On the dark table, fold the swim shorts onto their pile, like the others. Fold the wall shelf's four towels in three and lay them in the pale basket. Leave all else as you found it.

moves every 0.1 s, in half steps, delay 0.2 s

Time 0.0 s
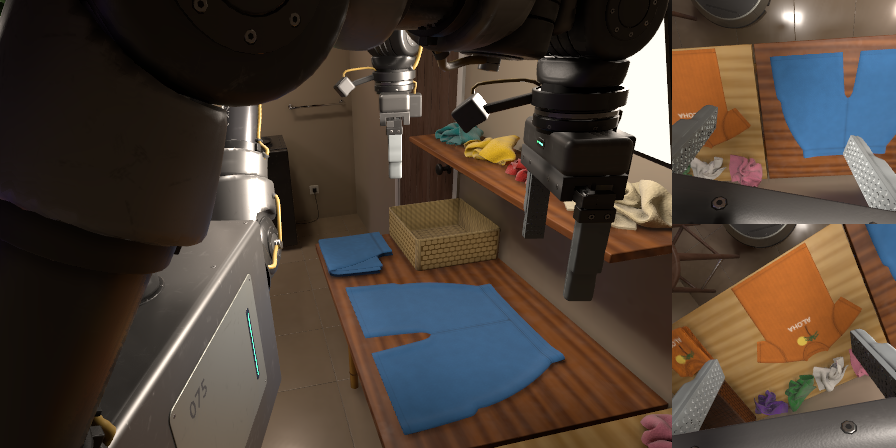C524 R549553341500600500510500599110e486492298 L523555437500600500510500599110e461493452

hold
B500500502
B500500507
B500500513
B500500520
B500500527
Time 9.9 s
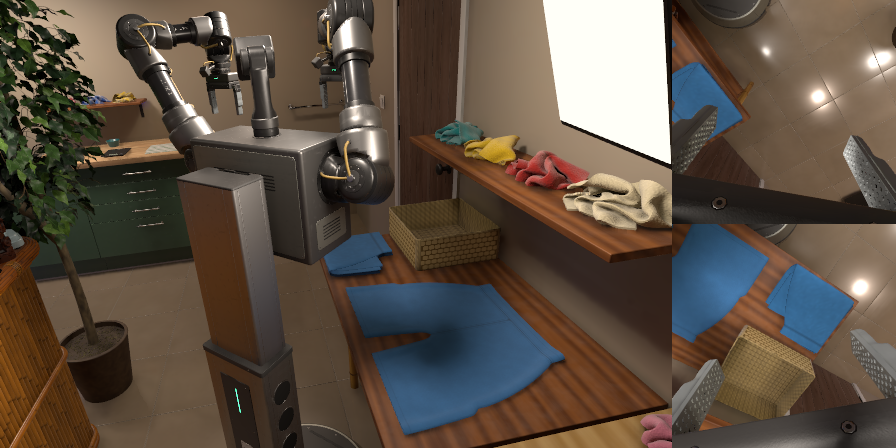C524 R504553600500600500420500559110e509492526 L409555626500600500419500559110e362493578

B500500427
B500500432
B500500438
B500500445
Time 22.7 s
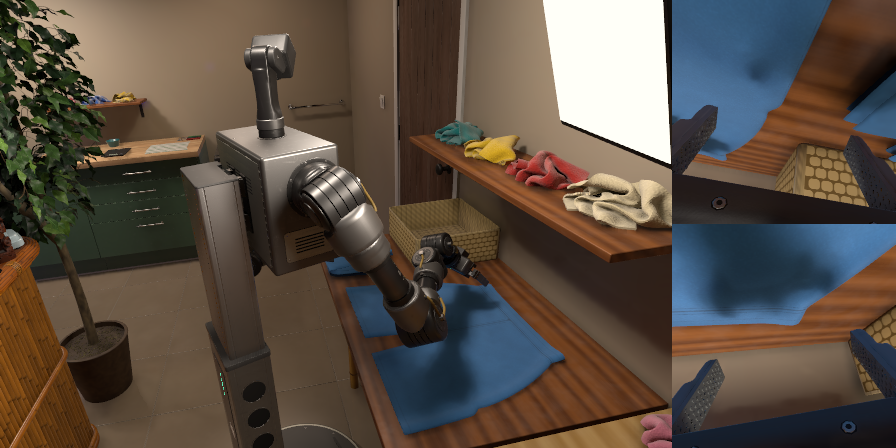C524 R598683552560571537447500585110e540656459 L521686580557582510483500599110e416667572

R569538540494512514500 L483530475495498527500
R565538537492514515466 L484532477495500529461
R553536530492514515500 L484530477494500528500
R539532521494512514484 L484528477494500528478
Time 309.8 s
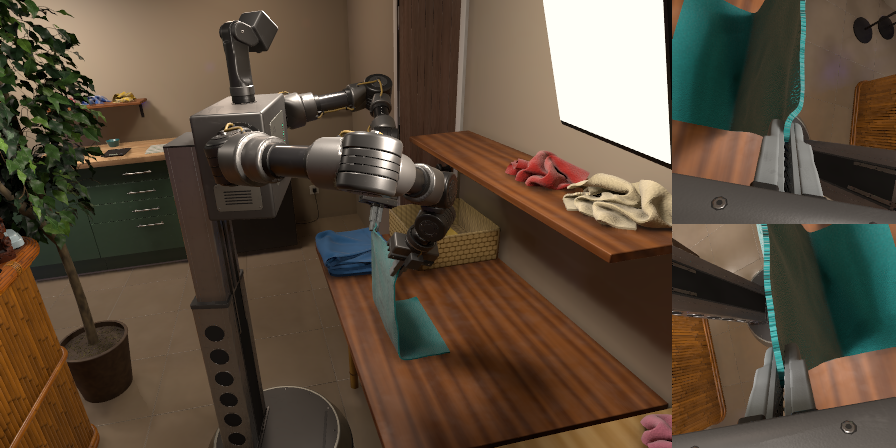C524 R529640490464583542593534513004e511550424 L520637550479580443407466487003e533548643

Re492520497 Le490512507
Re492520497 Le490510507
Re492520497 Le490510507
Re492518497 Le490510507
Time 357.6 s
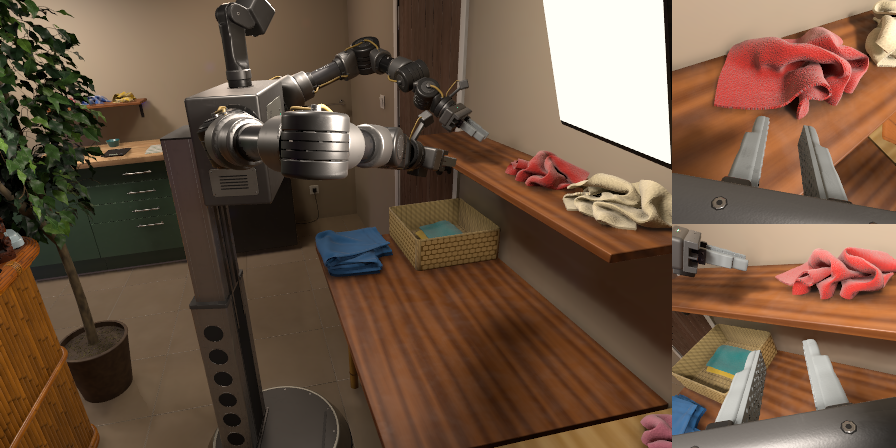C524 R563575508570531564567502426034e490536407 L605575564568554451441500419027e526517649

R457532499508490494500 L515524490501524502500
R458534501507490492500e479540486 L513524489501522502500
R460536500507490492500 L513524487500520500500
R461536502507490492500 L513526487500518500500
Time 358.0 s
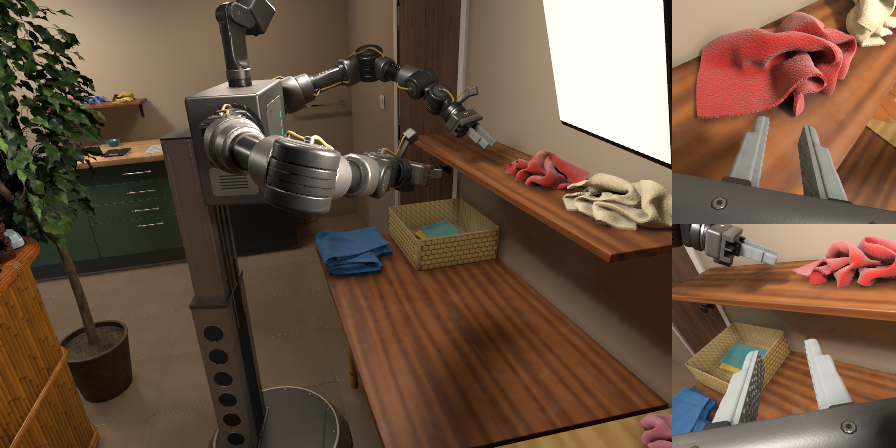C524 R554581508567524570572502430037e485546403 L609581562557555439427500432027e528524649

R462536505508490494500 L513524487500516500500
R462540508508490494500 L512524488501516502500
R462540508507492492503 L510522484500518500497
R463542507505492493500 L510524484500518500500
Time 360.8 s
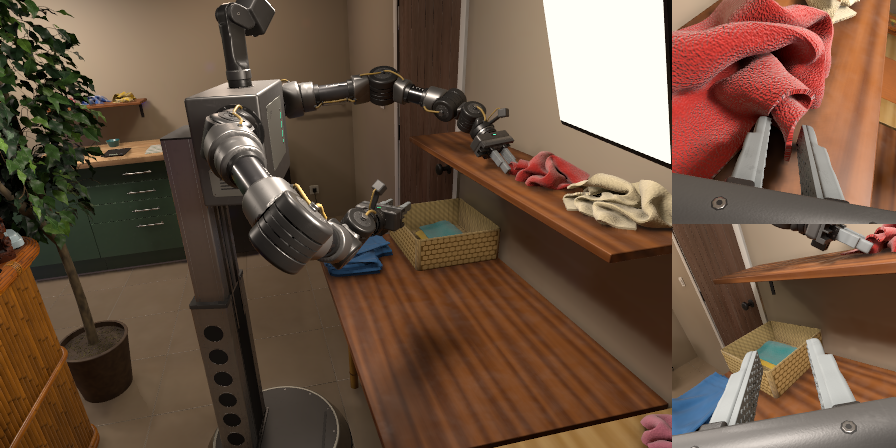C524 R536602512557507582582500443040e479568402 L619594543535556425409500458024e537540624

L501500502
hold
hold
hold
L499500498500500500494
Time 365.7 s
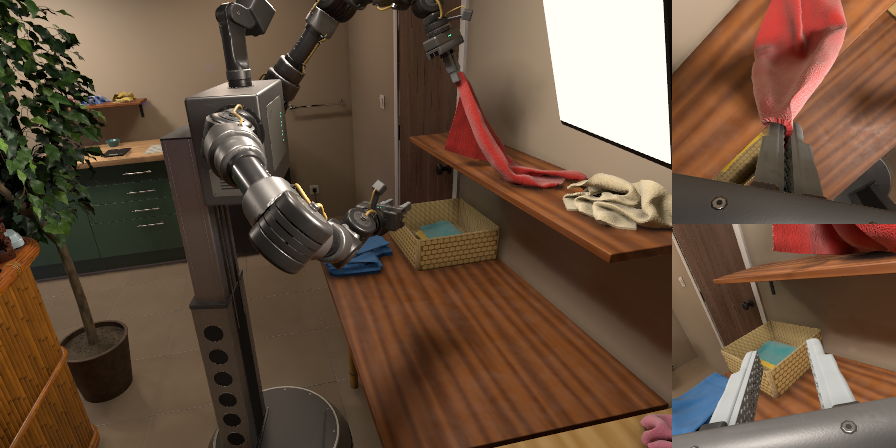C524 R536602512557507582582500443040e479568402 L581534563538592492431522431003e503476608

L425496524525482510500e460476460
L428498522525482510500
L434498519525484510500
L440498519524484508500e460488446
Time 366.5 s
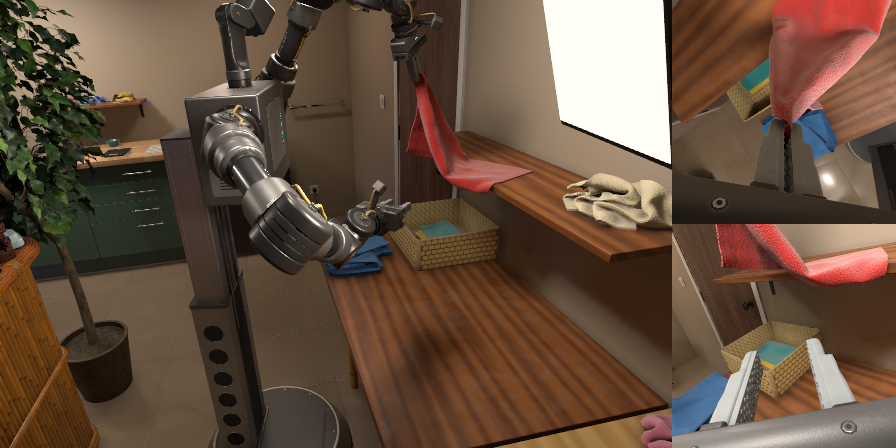C524 R536602511557507582582500443040e479568402 L555533571525593528444538426003e488468594

L463542511511490508500e501504488
L466550508511490508500e507506488
L470554506511490508500e516512488
L475554503509490509500e522516491
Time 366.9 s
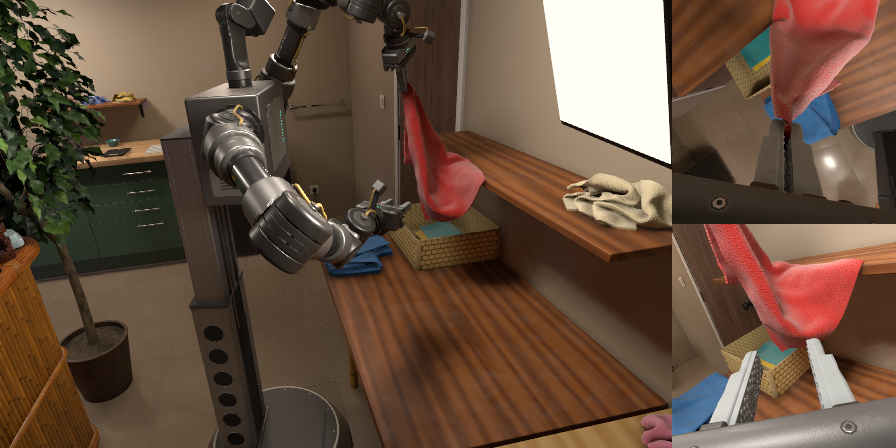C524 R536602512557507582582500443040e479568402 L547539574518591536448540425003e487468592

L484536504
hold
hold
hold
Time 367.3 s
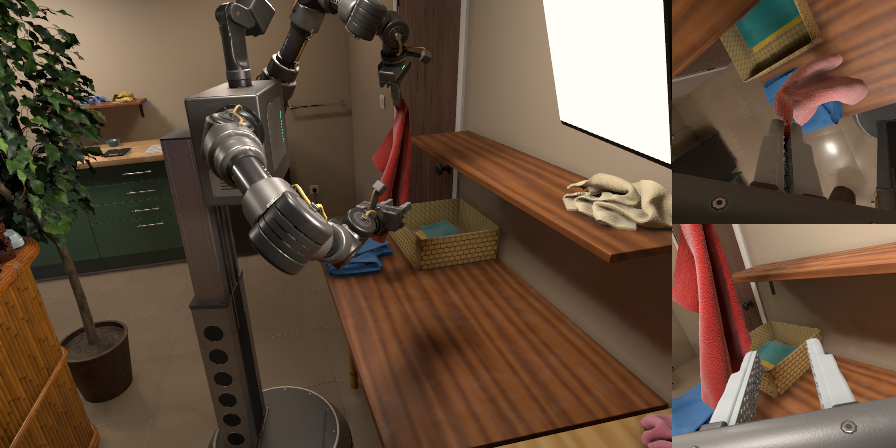C524 R536602511557507582582500443040e479568402 L543548574512590542450542424003e491470590

hold
hold
L502500499502500499500
L502500499
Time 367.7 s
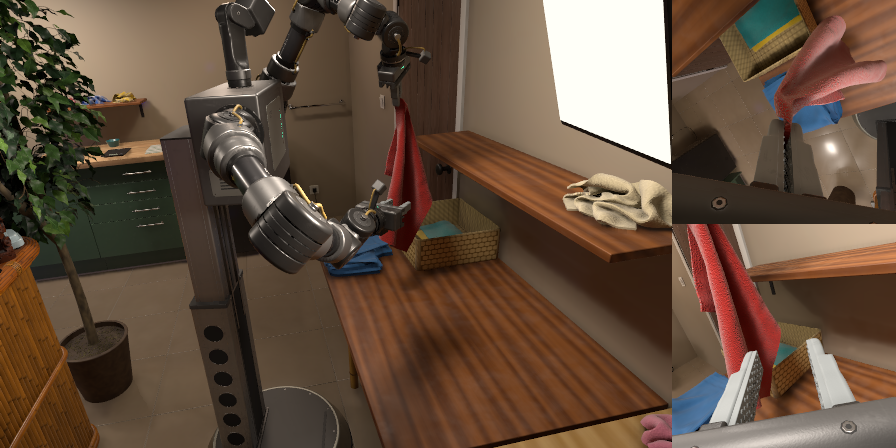C524 R536602512557507582582500443040e479568402 L542548574512590542450541424003e491470591

hold
L499498498
hold
hold
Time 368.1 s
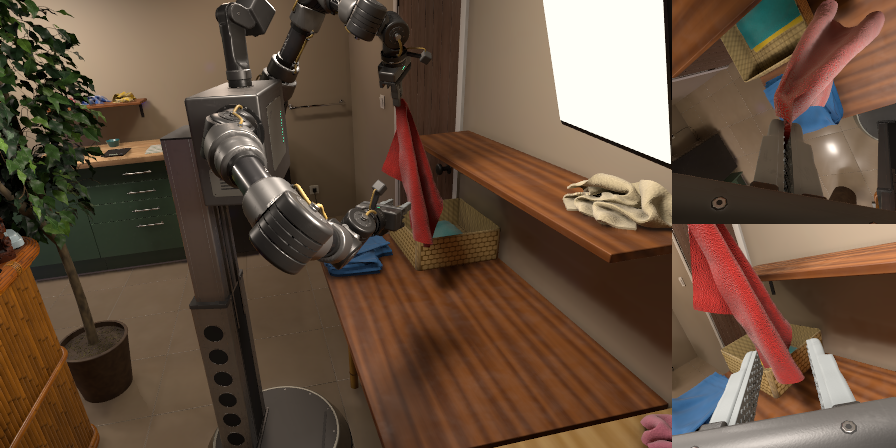C524 R536602512557507582582500443040e479568402 L543548574512590542450542425003e491471590

hold
hold
hold
hold
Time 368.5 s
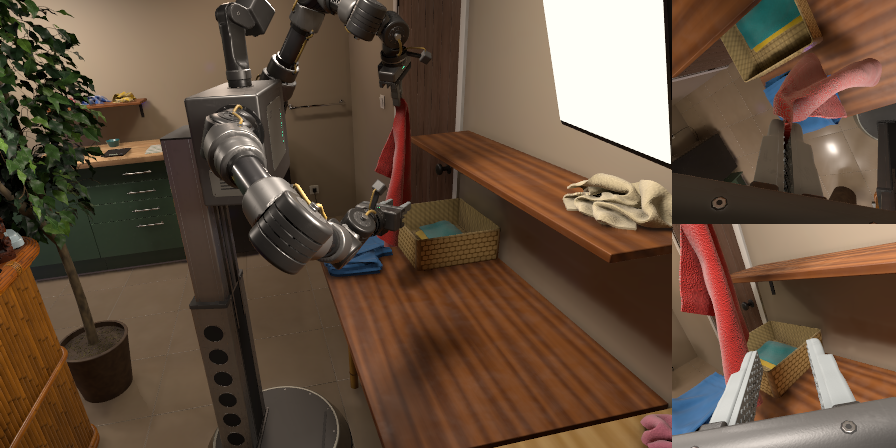C524 R536602512557507582582500443040e479568402 L543548574512590542450542425003e491471590

hold
hold
hold
hold
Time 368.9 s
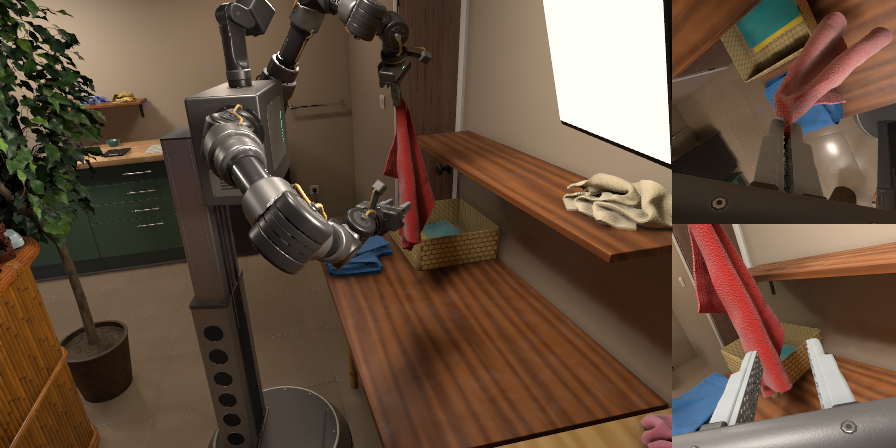C524 R536602512557507582582500443040e479568402 L543548574512590542450542425003e491471590

hold
hold
hold
hold
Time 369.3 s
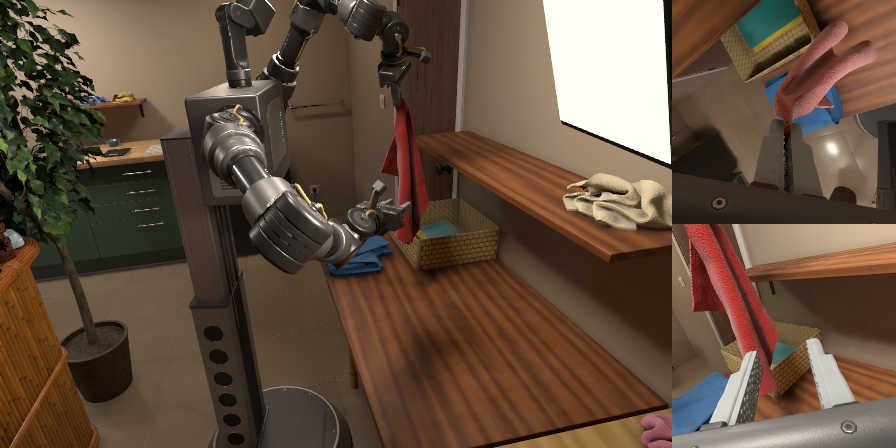C524 R536602512557507582582500443040e479568402 L543548574512590542450542425003e491471590

hold
hold
hold
hold
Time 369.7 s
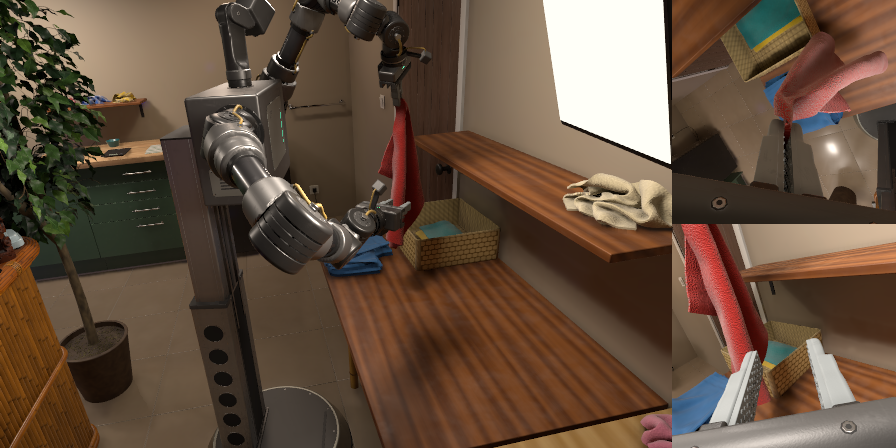C524 R536602512557507582582500443040e479568402 L543548574512590542450542425003e491471590

hold
hold
hold
hold
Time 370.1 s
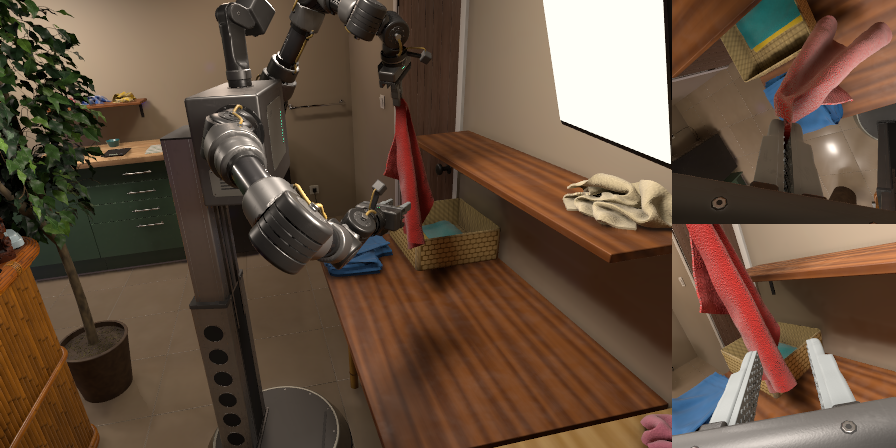C524 R536602512557507582582500443040e479568402 L543548574512590542450542425003e491471590

hold
hold
hold
hold
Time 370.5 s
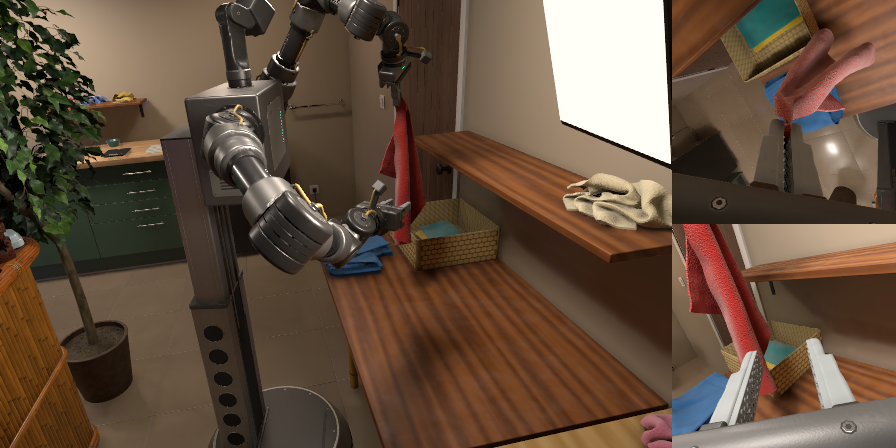C524 R536602512557507582582500443040e479568402 L543548574512590542450542425003e491471590

hold
hold
hold
hold
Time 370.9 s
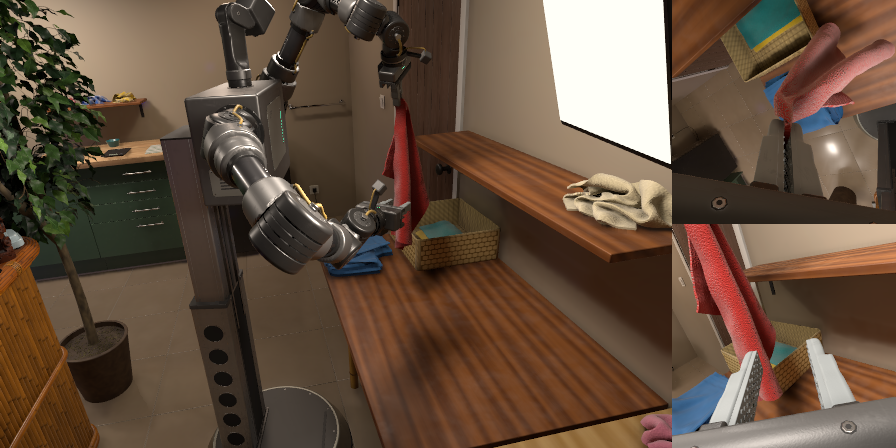C524 R536602512557507582582500443040e479568402 L543548574512590542450542425003e491471590

hold
hold
hold
hold
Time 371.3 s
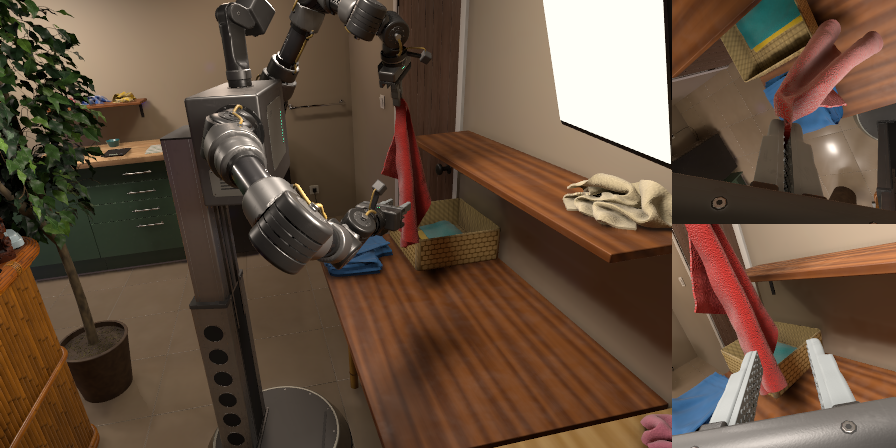C524 R536602512557507582582500443040e479568402 L543548574512590542450542425003e491471590

hold
hold
hold
hold
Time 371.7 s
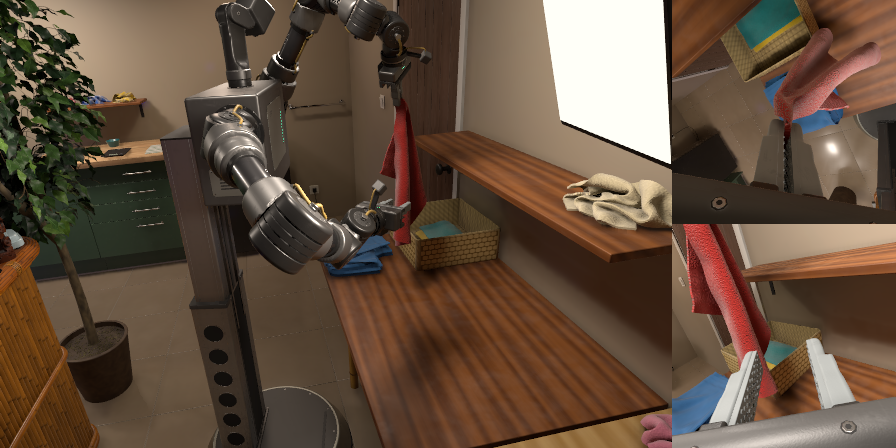C524 R536602512557507582582500443040e479568402 L543548574512590542450542425003e491471590

hold
hold
hold
hold
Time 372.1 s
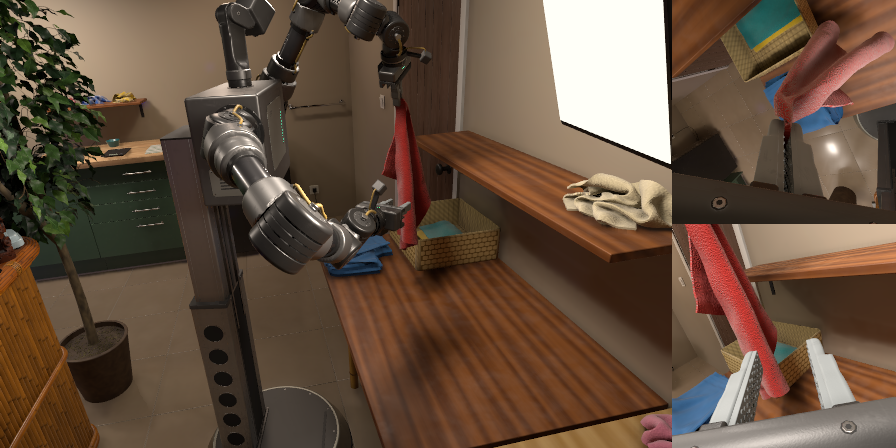C524 R536602512557507582582500443040e479568402 L543548574512590542450542425003e491471590

hold
hold
hold
hold
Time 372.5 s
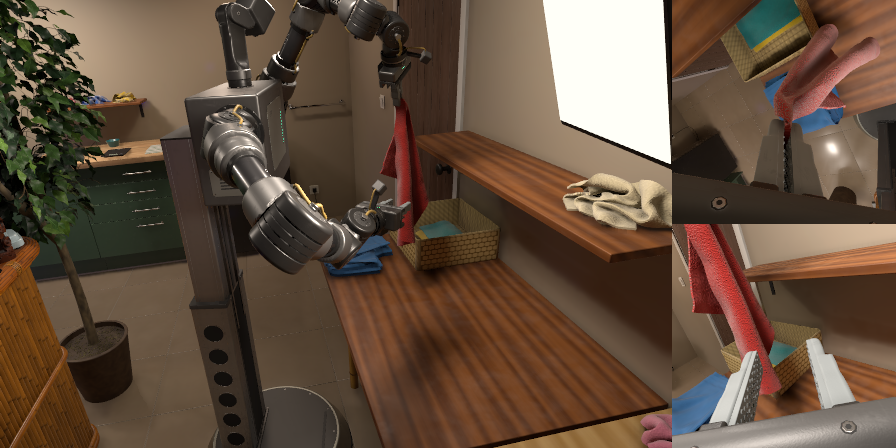C524 R536602512557507582582500443040e479568402 L543548574512590542450542425003e491471590

hold
hold
hold
hold
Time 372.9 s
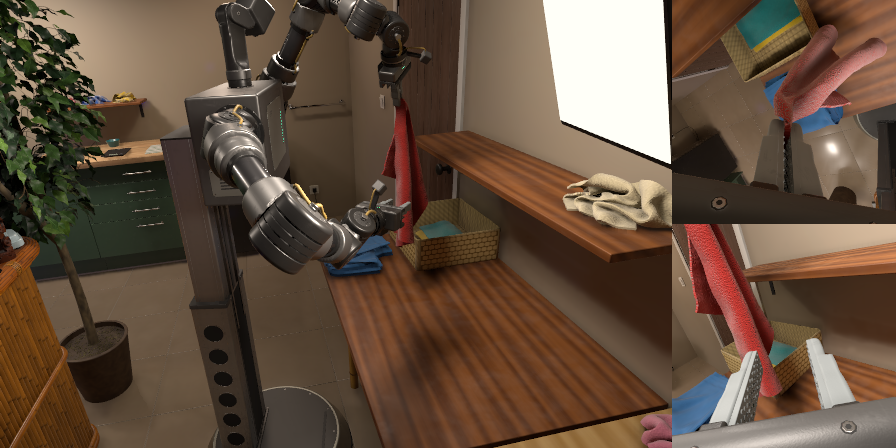C524 R536602512557507582582500443040e479568402 L543548574512590542450542425003e491471590

hold
hold
hold
hold
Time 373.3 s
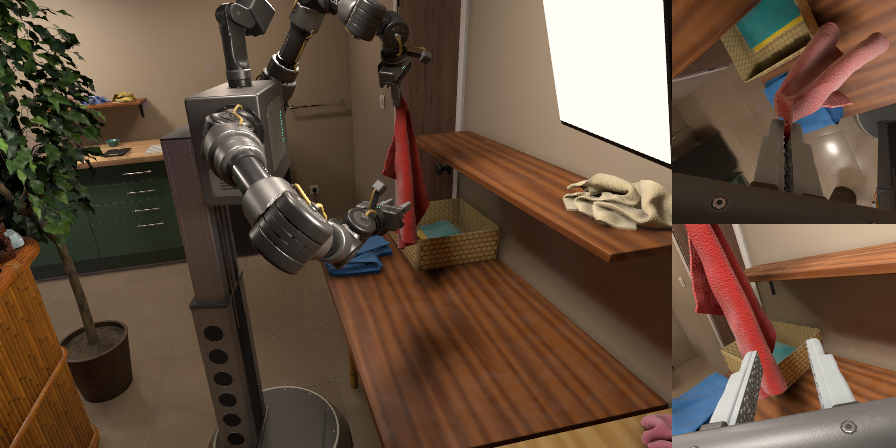C524 R536602512557507582582500443040e479568402 L543548574512590542450542425003e491471590

hold
hold
hold
hold
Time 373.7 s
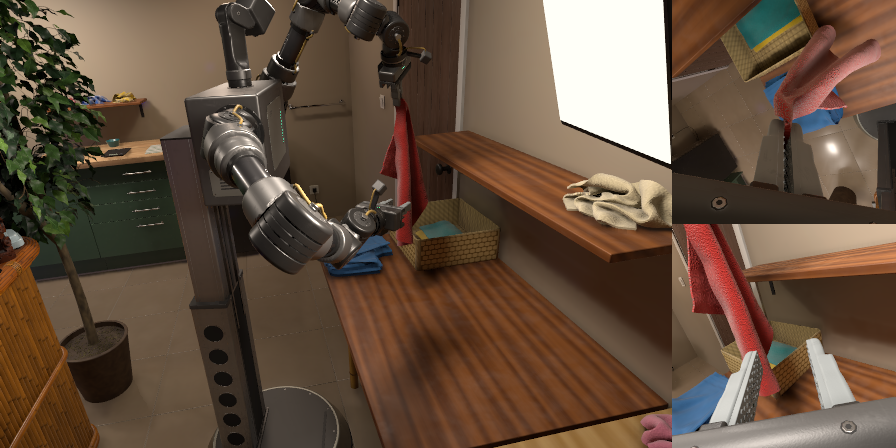C524 R536602512557507582582500443040e479568402 L543548574512590542450542425003e491471590

hold
hold
hold
hold
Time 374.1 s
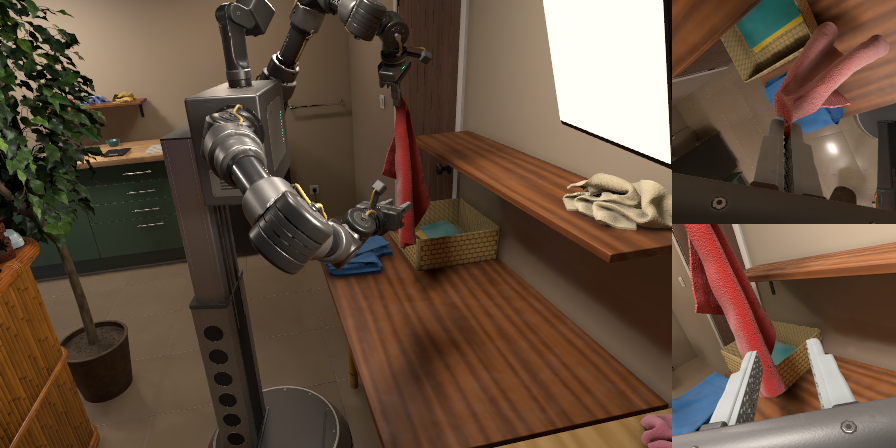C524 R536602512557507582582500443040e479568402 L543548574512590542450542425003e491471590

hold
hold
hold
hold
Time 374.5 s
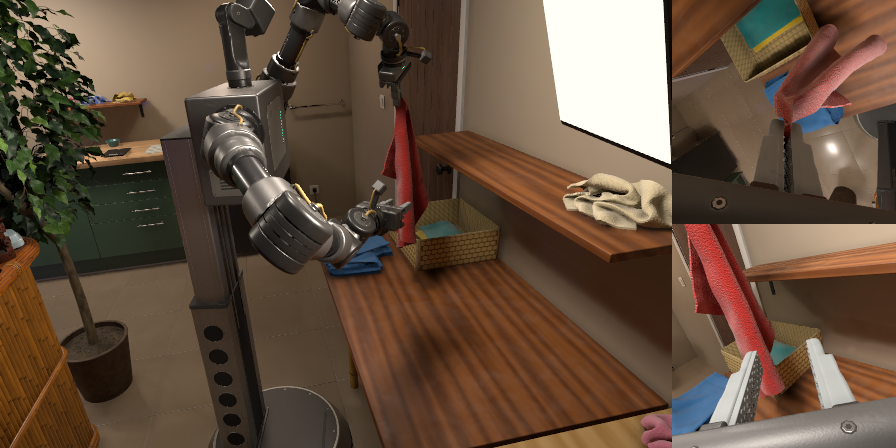C524 R536602512557507582582500443040e479568402 L543548574512590542450542425003e491471590

hold
hold
hold
hold
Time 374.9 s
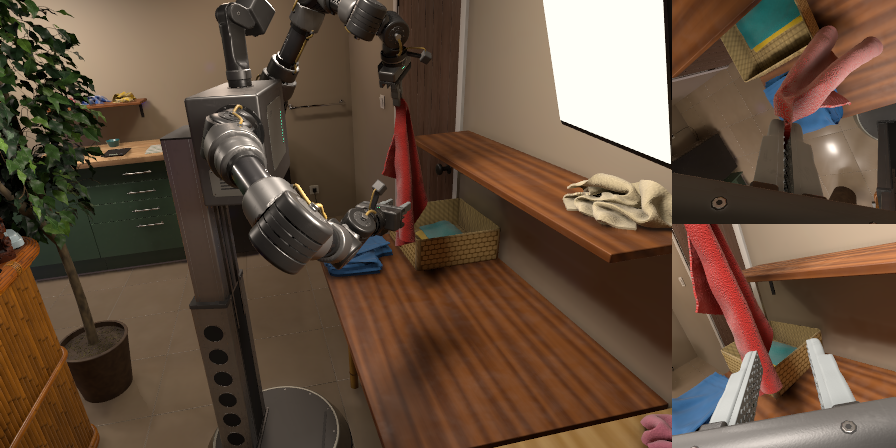C524 R536602512557507582582500443040e479568402 L543548574512590542450542425003e491471590

hold
hold
hold
hold
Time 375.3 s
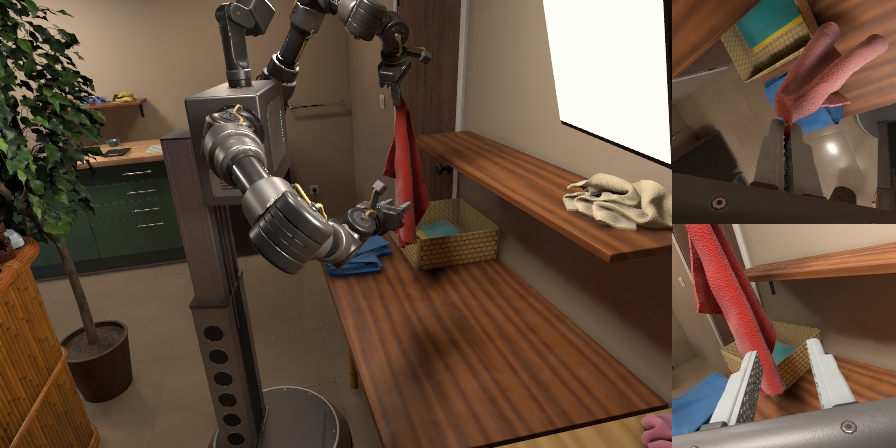C524 R536602512557507582582500443040e479568402 L543548574512590542450542425003e491471590

hold
hold
hold
hold
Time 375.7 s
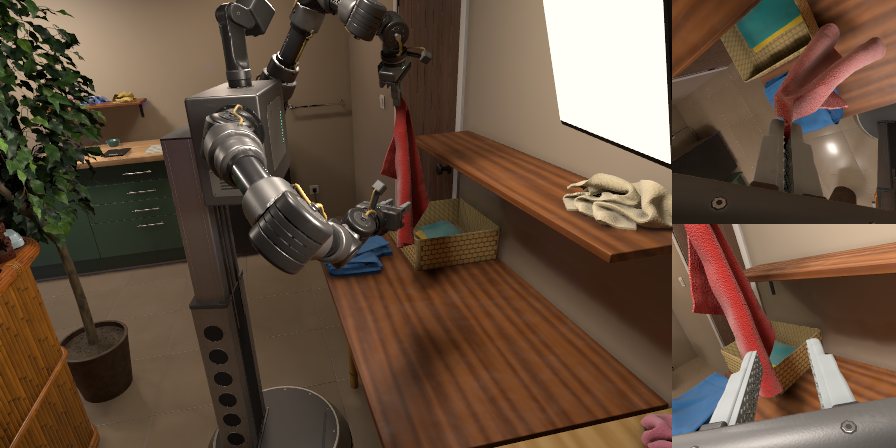C524 R536602512557507582582500443040e479568402 L543548574512590542450542425003e491471590

hold
hold
hold
hold
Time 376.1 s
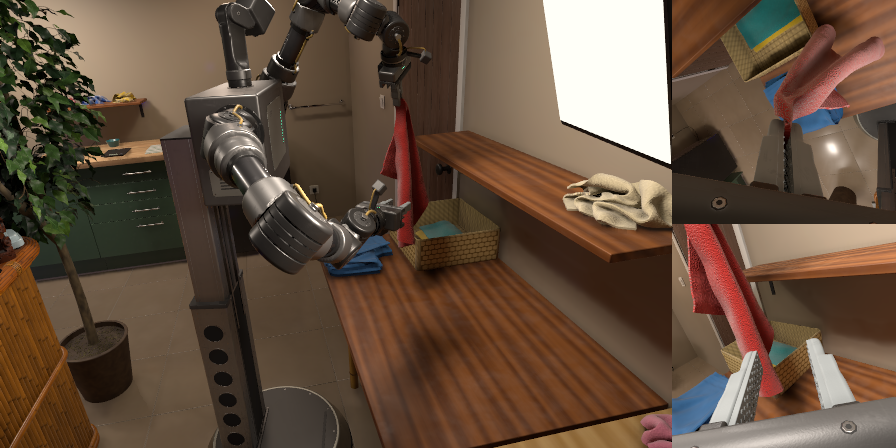C524 R536602512557507582582500443040e479568402 L543548574512590542450542425003e491471590

hold
hold
hold
hold
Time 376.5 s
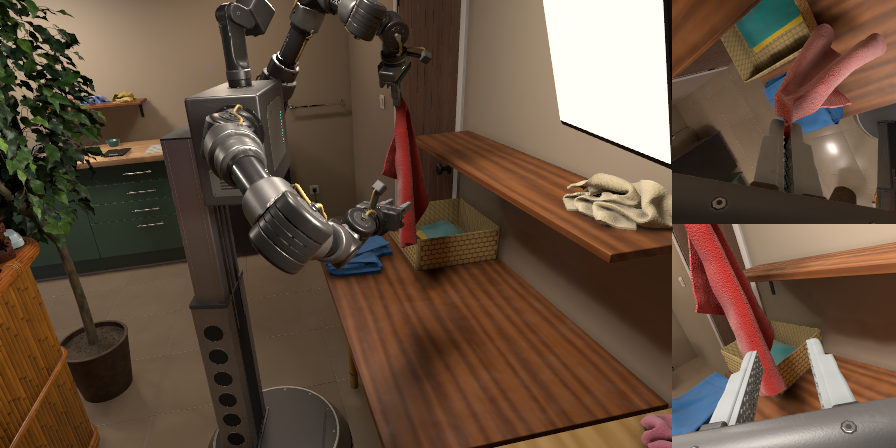C524 R536602512557507582582500443040e479568402 L543548574512590542450542425003e491471590

hold
hold
hold
hold
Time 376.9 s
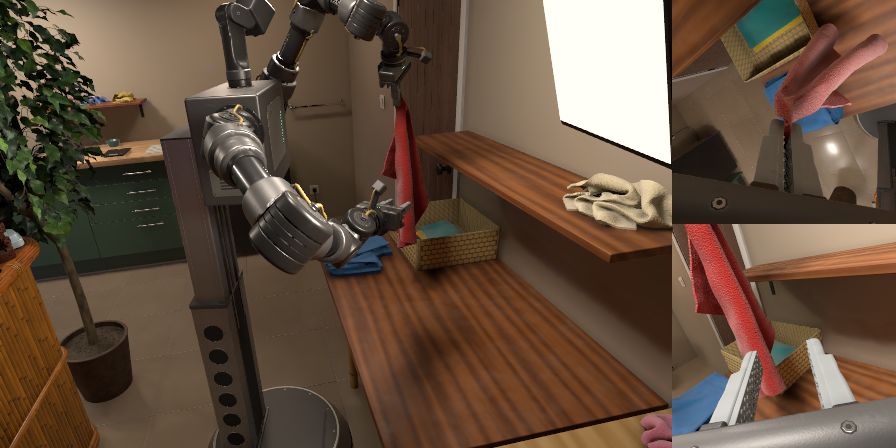C524 R536602512557507582582500443040e479568402 L543548574512590542450542425003e491471590

hold
hold
hold
L503502501504512503500
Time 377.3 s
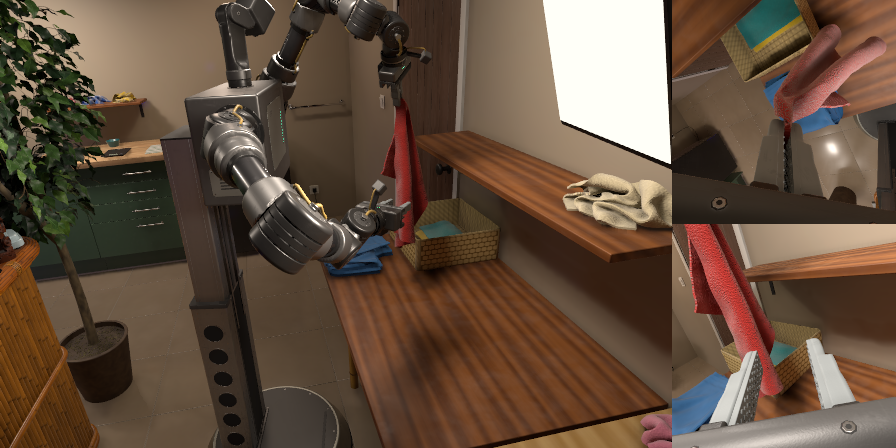C524 R536602512557507582582500443040e479568402 L543548574512590542450542425003e491471590

L507504501508526507500
L511506499510536511500
L511506499510536511500
L511506499510536511500
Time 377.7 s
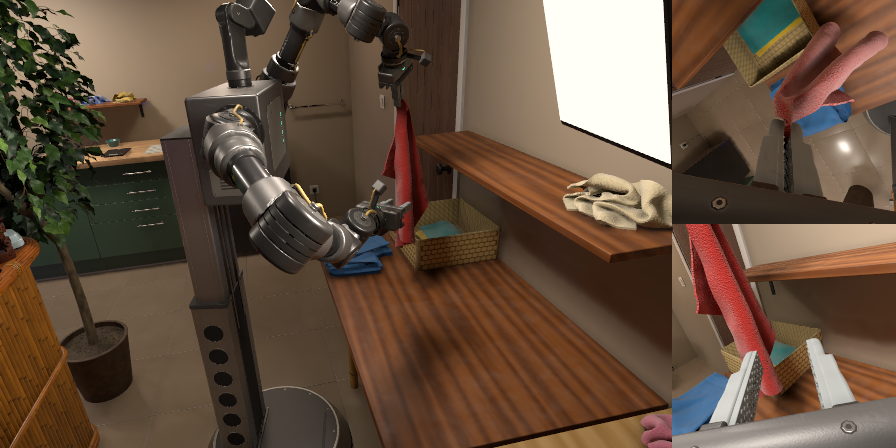C524 R536602512557507582582500443040e479568402 L544549574514589544440543432003e490471589

L511506499509536509500
L511506499509538509500
L511506499510538511500
L511506499510536511500e502502499
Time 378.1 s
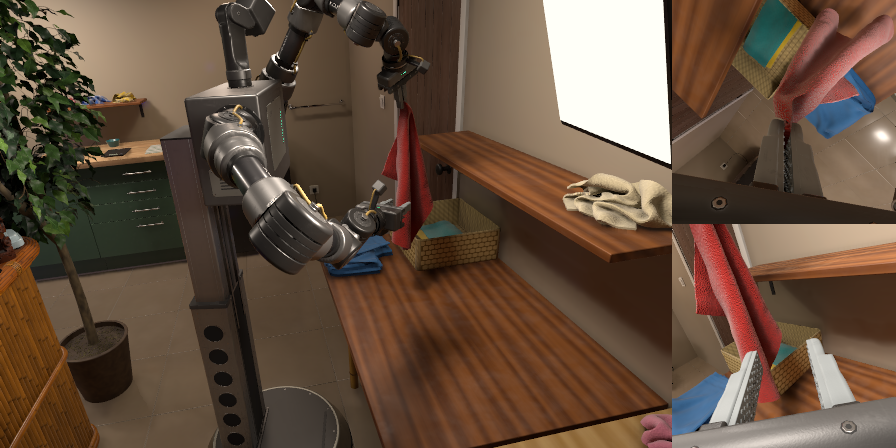C524 R536602512557507582582500443040e479568402 L546550573519587545422541453003e489471586

L510506497510536511500e509504505
L511506499509536509500
L511506499510536511500
L511506499510536511500
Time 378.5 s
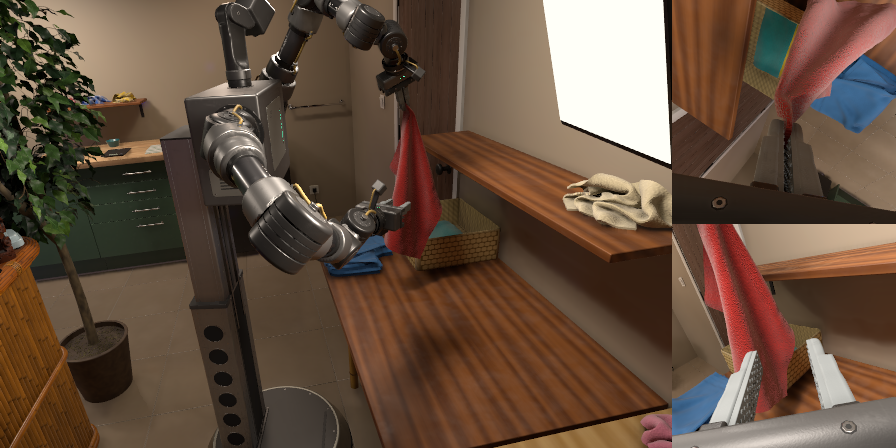C524 R536602512557507582582500443040e479568402 L548551573524586546410537477003e490471586

L510506497510536511500e507502505
L510506497509536509500e515504513
L513506498509536509500
L513506498512536510500
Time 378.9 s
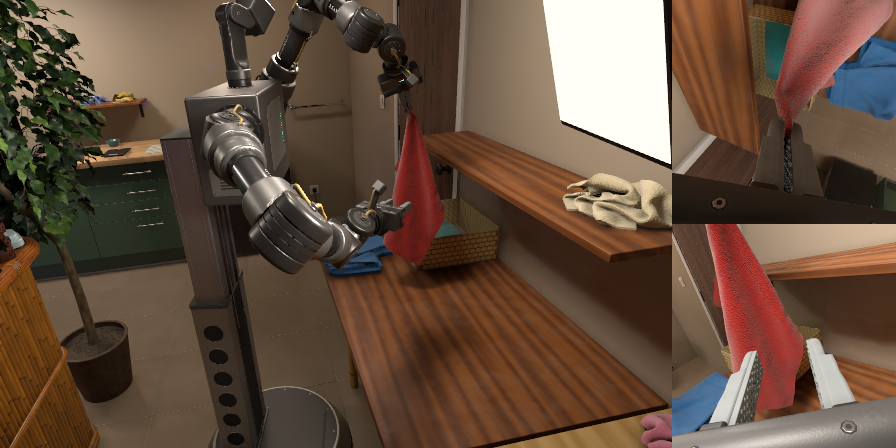C524 R536602512557507582582500443040e479568402 L550553573529584545405531502003e490471586

L511506499513536509500
L510506497514536506500e504504500
L510504497514534506500e513506505
L511506499516534505500e509506500
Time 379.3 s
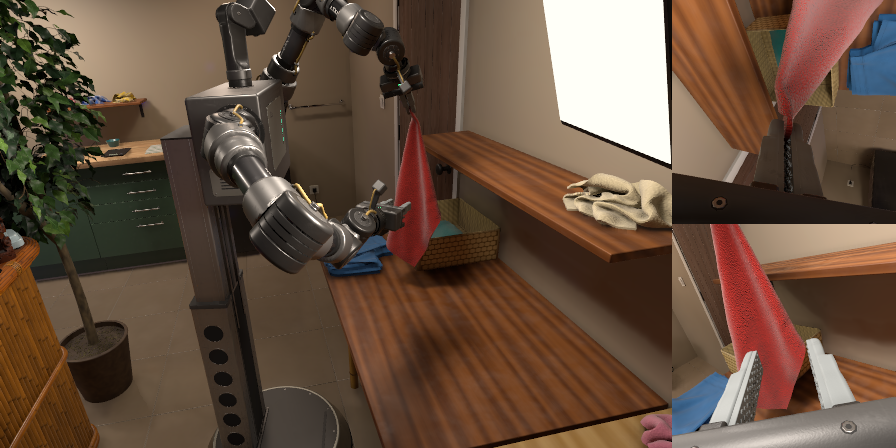C524 R536602512557507582582500443040e479568402 L553554572535583544407524528003e491472587

L513506500517534507500
L513506498519534506500
L510504497516534505500e504502500
L510506497516536505500e514506511
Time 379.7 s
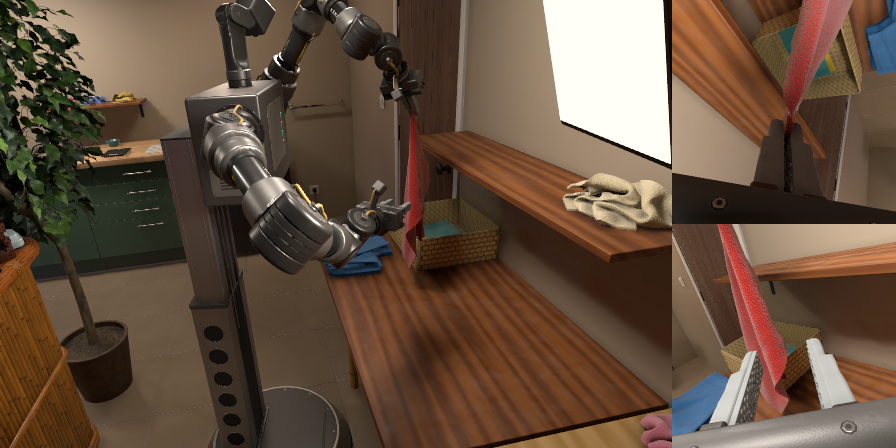C524 R536602512557507582582500443040e479568402 L555555572541580544416515552003e493473587

L511506499516536505500e514504511
L513506500518534505500
L513506498516534505500
L511506495516534505500
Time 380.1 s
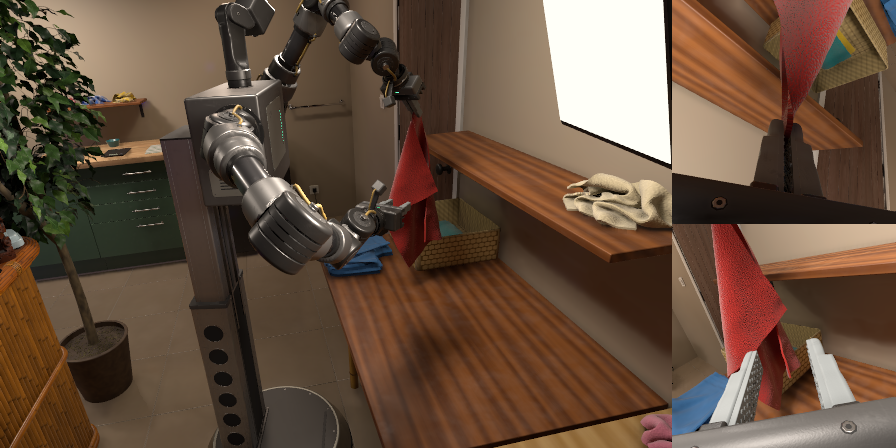C524 R536602512557507582582500443040e479568402 L557556571549576542431505572003e494473588

L511504495516534505500e507502510
L509506496516534505500e517506516
L511508499516534505500e515506517
L513506498516534505500
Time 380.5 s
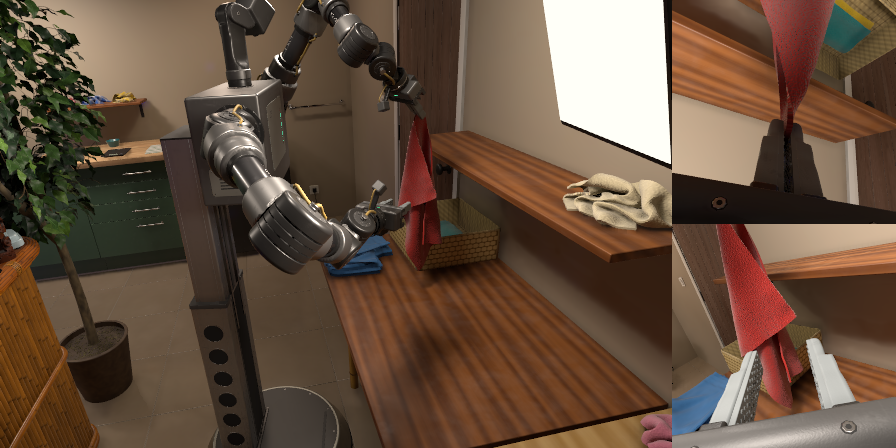C524 R536602511557507582582500443040e479568402 L560558570556574538449493586003e494473588

L511506499516532505500
L505502497511522504500
hold
hold
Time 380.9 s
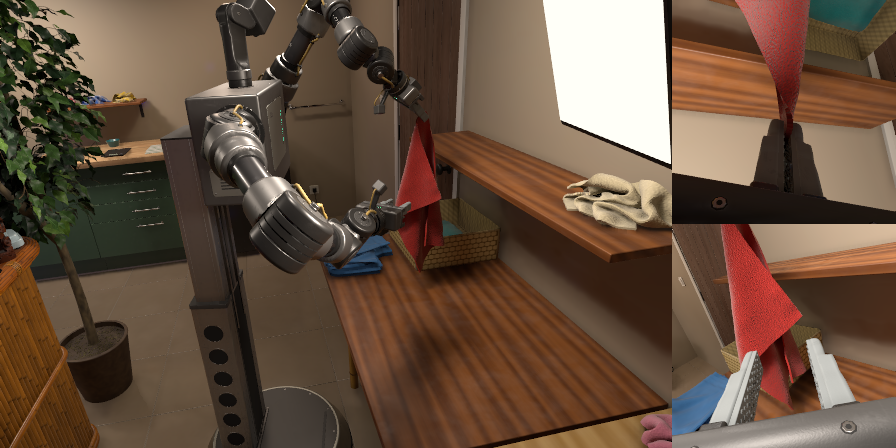C524 R536602512557507582582500443040e479568402 L562559570561572533470482594003e496474591

L500500500
hold
hold
hold
